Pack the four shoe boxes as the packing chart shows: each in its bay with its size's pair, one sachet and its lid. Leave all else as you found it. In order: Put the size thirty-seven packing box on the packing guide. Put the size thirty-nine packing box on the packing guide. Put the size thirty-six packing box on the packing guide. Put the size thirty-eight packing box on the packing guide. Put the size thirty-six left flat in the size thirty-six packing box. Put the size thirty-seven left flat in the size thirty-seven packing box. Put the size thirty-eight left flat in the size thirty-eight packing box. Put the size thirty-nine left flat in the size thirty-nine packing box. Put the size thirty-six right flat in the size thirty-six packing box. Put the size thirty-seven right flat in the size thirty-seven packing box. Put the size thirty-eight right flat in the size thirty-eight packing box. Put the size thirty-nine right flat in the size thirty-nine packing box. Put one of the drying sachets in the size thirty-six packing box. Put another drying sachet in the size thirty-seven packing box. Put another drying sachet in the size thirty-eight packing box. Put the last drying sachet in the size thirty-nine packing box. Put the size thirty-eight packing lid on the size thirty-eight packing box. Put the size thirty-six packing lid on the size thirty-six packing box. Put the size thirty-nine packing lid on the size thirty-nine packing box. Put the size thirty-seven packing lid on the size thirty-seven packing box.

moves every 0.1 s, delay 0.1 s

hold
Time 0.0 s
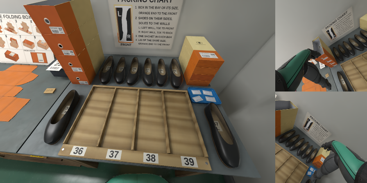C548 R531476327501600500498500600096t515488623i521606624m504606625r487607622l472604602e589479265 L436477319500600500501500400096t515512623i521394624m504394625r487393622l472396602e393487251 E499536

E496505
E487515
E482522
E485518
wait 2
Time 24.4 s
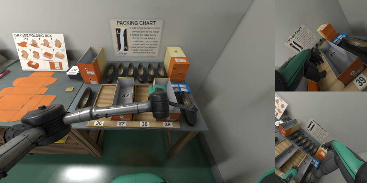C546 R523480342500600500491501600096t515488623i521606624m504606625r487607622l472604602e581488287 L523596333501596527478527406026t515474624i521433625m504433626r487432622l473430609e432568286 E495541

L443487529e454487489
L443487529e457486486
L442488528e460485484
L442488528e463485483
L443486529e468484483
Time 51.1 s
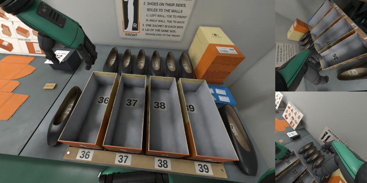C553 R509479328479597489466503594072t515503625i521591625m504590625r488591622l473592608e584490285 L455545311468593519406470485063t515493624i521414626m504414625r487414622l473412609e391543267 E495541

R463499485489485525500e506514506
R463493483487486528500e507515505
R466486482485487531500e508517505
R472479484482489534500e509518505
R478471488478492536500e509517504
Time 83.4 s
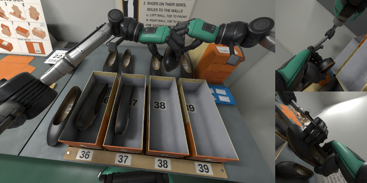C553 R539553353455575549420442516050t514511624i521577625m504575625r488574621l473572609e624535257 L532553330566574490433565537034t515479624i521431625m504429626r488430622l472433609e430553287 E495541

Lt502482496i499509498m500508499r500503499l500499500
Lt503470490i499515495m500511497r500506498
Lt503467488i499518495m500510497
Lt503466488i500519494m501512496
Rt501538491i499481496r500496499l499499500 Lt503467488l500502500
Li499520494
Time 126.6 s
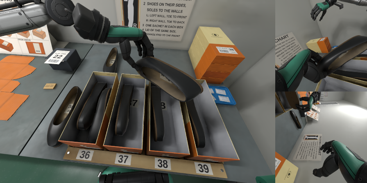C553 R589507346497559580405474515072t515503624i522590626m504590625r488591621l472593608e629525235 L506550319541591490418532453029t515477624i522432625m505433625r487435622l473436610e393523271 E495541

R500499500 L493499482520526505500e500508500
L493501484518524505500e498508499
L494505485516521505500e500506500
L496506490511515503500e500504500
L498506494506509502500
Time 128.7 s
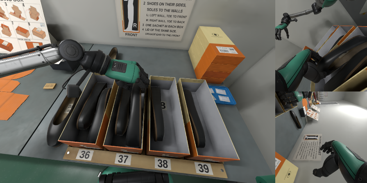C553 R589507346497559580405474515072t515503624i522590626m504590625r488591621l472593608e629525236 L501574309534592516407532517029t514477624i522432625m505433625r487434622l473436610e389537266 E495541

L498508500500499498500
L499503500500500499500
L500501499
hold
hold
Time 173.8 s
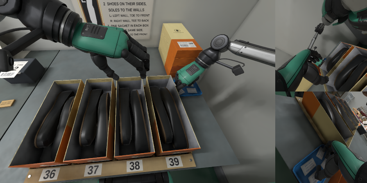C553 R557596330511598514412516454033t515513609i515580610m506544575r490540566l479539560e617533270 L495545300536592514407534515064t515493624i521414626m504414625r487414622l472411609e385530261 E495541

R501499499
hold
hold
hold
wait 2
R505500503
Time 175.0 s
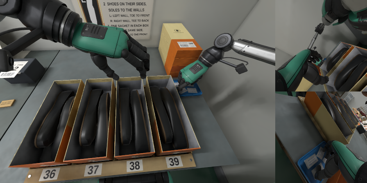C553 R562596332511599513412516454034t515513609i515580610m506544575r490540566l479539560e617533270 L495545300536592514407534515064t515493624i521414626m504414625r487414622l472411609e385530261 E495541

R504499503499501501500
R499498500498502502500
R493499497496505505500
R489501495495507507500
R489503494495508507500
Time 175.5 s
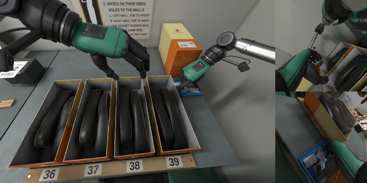C553 R563596333507599510410511457034t515513609i515580611m506544575r490540566l479539560e617534270 L495545300536592514407534515064t515493624i521414626m504414625r487414622l472411609e385530261 E495541

R491505495496507506500
R495506497
R499507499499501501500
R500505500
hold
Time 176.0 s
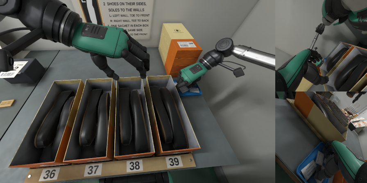C553 R559599331500600503406501466033t515513609i515580611m506544575r490540566l479539560e618535269 L495545300536592514407534515064t515493624i521414626m504414625r487414622l472411609e385530261 E495541

hold
R499501497t500499501
R498501494500501501500
R498503495
R499505497
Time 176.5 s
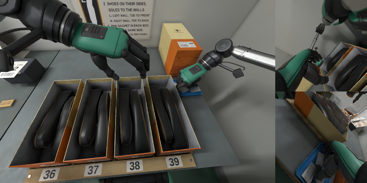C553 R558599330500600503406501466034t515513609i515580610m506544575r490540566l479539560e618535268 L495545300536592514407534515064t515493624i521414626m504414625r487414622l472411609e385530261 E495541

R500507498
R500509499
Rt501500500i500502501
hold
Rt501500501i500503502
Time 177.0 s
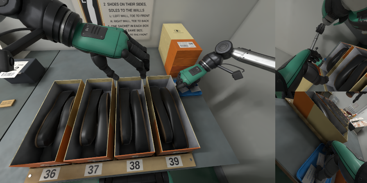C553 R558600330499600504406500467033t515513609i516579609m506544575r490540566l479539560e618536268 L495545300536592514407534515064t515493624i521414626m504414625r487414622l472411609e385530261 E495541

Ri499503503
hold
Rt501500502i499504503
R501505499i499504503
R501502499
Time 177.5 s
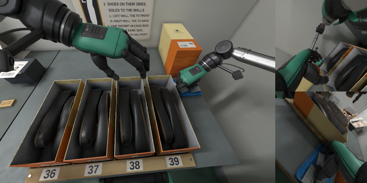C553 R557599330499600504406500467033t515513609i516579609m506544575r490540566l479539560e618536268 L495545300536592514407534515064t515493624i521414626m504414625r487414622l472411609e385530261 E495541

R501501499i499505503
Rt501499501
R500504499
R500507499t500500499
R500509499
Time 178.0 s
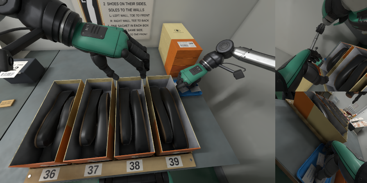C553 R558599330499600503406500467033t516514610i515580611m506544575r490540566l479539560e618535268 L495545300536592514407534515064t515493624i521414626m504414625r487414622l472411609e385530261 E495541

R500510499
Ri499504502
hold
R501509499i499505502
Rt499499500
Rt500503498i500499499 L498500501
Rt501505497i501495498 L488499500500499502500
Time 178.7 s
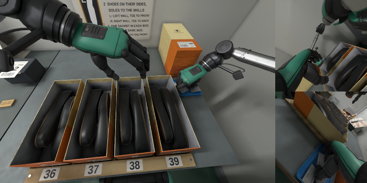C553 R558599330498600503406499467033t516514609i515580610m506544575r490540566l479539560e618536268 L495545300536592514407534515064t515493624i521414626m504414625r487414622l472411609e385530261 E495541

R500507499t501505498 L475497498500498504500
R501504499t501504499i501494500 L457495496499497507500
R501502500t501505500 L442493494499495509500
R501501500i500495501 L435493493499495510500
R501500500t501500500i500500501 L433493493499495511500
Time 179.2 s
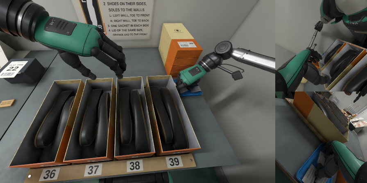C553 R557600329499600503406500467025t516519606i516575607m506544575r490540566l479539560e618536268 L477543298527595515404526510064t515493624i521414626m504414625r487414622l472411609e378528248 E495541

Rt500501500i500497499m500500498r500500499l500500499 L433493494499495512500
Rt500502499i501496498m500500497r500500497l501500497 L432493494499495512500
L432493494498495511500
R500499500t500503499m500500497r500500497 L432494493498494511500
R500495500m500500497r500500497l500500497 L432494493499494512500
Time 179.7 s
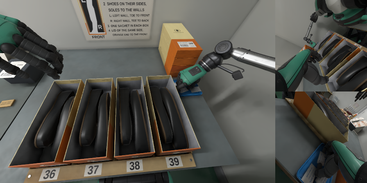C553 R557600329499600503406500466024t516520606i517574607m506544572r490540564l479539557e618536268 L440540294507599515400507500064t515493624i521414626m504414625r487414622l472411609e373526225 E495541

R500488500m500500497e501492500 L432493494499495512500
R500474499m500500497r500500497e502491498 L432493494498495512500
R499461500m500500497r500500497l500501498e502490498 L432494494498495512500
R495452499499501500500 L433494493499495511500
R488449497499503500500m500500497r500501498 L436494494499495511500
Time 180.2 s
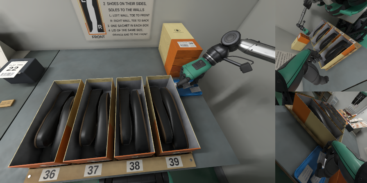C553 R557589329499600503406500466024t516520606i517574607m506544568r490540560l479539554e619532267 L403537291485598513401486490064t515493624i521414626m504414625r487414622l472411609e373524213 E495541

R472461493500506500500 L449495495499496509500
R456477490500510500500m500501498l500501499 L465497497499497507500
R444488488499513500500r500501499e493495511 L482499499
R439494486499514500500e490494515 Le499502503
R436496485500514501500e487495519 L499500500
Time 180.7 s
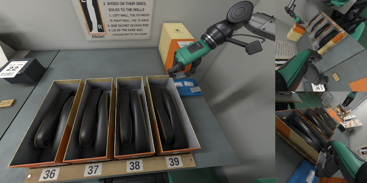C553 R540572325500600502402501480024t516520606i517574607m506545564r490541558l478541552e617528270 L379535288472595511405474484064t515493624i521414626m504414625r487414622l472411609e373524212 E495541

R436497484500515501500e482494523
R436495485500515501500e478492526
R436495485500515501500e472489529
R435497484500515501500e466487531
R435496485500515501500e459485531
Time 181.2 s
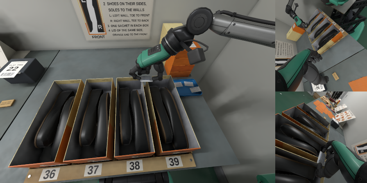C553 R505569316501600501400501508024t516520606i517574607m506545564r490542557l478541552e606524283 L379534288471595511405473484064t515493624i521414626m504414625r487414622l472411609e373525213 E495541

R436497485500515501500e451484530
R436498485501515501500e446483527
R435501485501515501500e439487524
R435502486501515501500e435487518
R436503485500515501500e432490512
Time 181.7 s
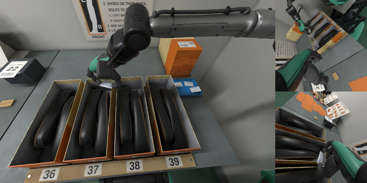C553 R471568308501600500406501535024t516520606i517574607m506545564r490542557l478541552e578515298 L379534288471595510405473484064t515493624i521414626m504414625r487414622l472411609e373525213 E495541

R436503485500515501500e431494506
R437505485501514501500e431496499
R441506487501513501500e434505494
R456512490501510501500e450522495
R472520494501507501500e469535498
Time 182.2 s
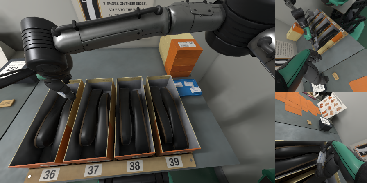C553 R437570299501600499418501558024t516520606i517574607m506545564r490542557l478541552e542513300 L379535288471595511405473484064t515493624i521414626m504414625r487414622l472411609e373525213 E495541

R487524498e485535500
R496523500e495530501
R500517500e501519501
R501510500
hold
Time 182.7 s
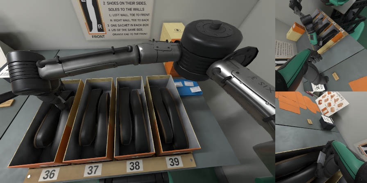C553 R429581297500600500422500563024t516520606i517574607m506545564r490542557l478541552e533528299 L379534288471595510405473484064t515493624i521414626m504414625r487414622l472411609e373525213 E495541

hold
R500500500
hold
Rt500502500i500497500
Rt500501500i500499500
R500498499t500499500i500501500
Rt498499500i500502500
R500496500t500498500i500503499
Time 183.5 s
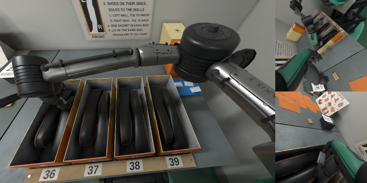C553 R430582298500600500422500563024t516520606i517574607m506545564r490542557l478541552e533529300 L379534288471595511405473484064t515493624i521414626m504414625r487414622l472411609e373525213 E495541

R500487500t499496502i499504501m500500502r500500501l500500501
R502478500t500495503i499504503m500499505r500498503l500500503
R511473502500499499500i499503503m500500506r500499506
R522472504500497499500m500500506l501498505
R540479508500494499500i500501501m500499505r500500504e541491508
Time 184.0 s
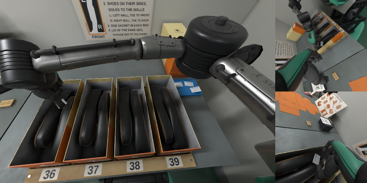C553 R431574298500600500422500562032t515515609i516579610m506544568r490540560l478541555e535525300 L379534288471595511405473484064t515493624i521414626m504414625r487414622l472411609e373525213 E495541

R555489511500492498500t500499500m500499504e555495507
R563495513500491497500r500500502l500500502e563499503
R567497513499490497500e567503497
R568498512499490497500e569506491
R568498512500490497500r500500501e566506484
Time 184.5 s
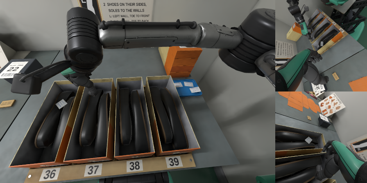C553 R460568304503600501414502550033t515513609i516580611m506543574r490540565l479539559e565524302 L379535288471595511405473484064t515493624i521414626m504414625r487414622l472411609e373525213 E495541

R568499513500490497500e563506477
R568498513499489497500e561504470
R568499513499489497500e556504465
R568499513500490497500
R568501513500490497500
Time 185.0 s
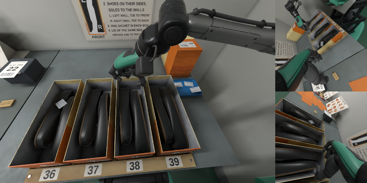C553 R496566311507600503406505533034t515513609i516580611m506543574r490540566l479539559e599527289 L379535288471595511405473484064t515493624i521414626m504414625r487414622l472411609e373525213 E495541

R568503513499490497500
R568504513499490496500
R568504513500490496500
R568503513500490497500
R568503513499490497500
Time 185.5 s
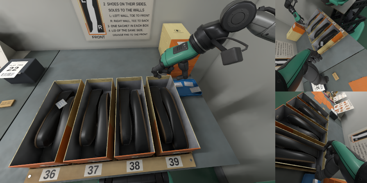C553 R533567319511599505402510515034t515513609i516580611m506543574r490540566l479539559e619530267 L379535288471595511405473484064t515493624i521414626m504414625r487414622l472411609e373525213 E495541

R568504513499490497500
R567505513500490497500
R562509513500490497500
R553516513499492498500
R536528512499495498500
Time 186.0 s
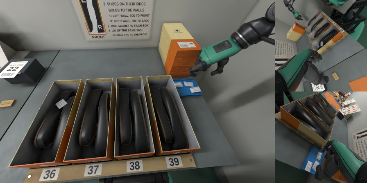C553 R568570326514599508401514497034t515513609i516580611m506543574r490540566l479539559e625530254 L379535288471595511405473484064t515493624i521414626m504414625r487414622l472411609e373525213 E495541

R520539510500497498500e500502501
R508542508
R502537506
R500528502
R500516500
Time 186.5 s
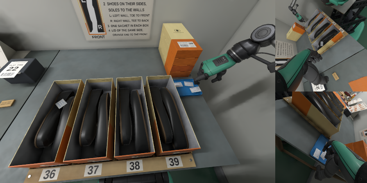C553 R579589331515599508402516491033t515513609i516580611m506543574r490540566l479539559e625532256 L379535288471595511405473484064t515493624i521414626m504414625r487414622l472411609e373525213 E495541

R500507499
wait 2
R500499500
hold
R500502500
R500504499
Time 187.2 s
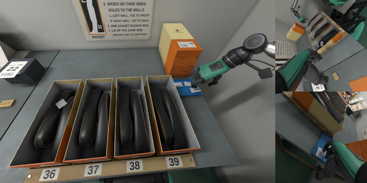C553 R579593331515599508402516491033t515513609i516580611m506543574r490540566l479539559e624533256 L379535288471595511405473484064t515493624i521414626m504414625r487414622l472411609e373525213 E495541

R500505498
R500505499
R500505500500501500500
R500505500
R500505499
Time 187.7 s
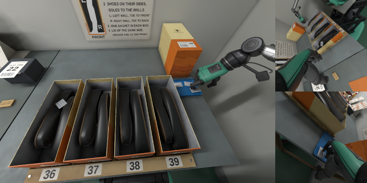C553 R579596331515599508402516492033t515513609i516580611m506543574r490540566l479539559e624533256 L379535288471595511405473484064t515493624i521414626m504414625r487414622l472411609e373525213 E495541

R500499500
R501499500
hold
hold
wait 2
R492500498i499500500
